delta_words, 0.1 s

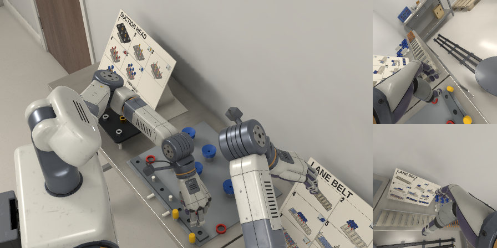R 180 926 737, 0 100 0, 96 0 28, 96, tips 15 -12 123, 21 106 124, 4 106 125, -13 107 122, -28 104 102. L -24 1307 937, 0 100 0, -45 0 90, 28, tips 15 -25 124, 24 -68 125, 6 -68 125, -10 -40 66, -21 -39 59. Base. Camera 1445, -2 70 71, 100 3 0

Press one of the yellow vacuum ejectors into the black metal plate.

R right 0t500500500 L down 50 tipaway 0 open 1t500500500i500500500m500500500r500500500l500500499 B500500500
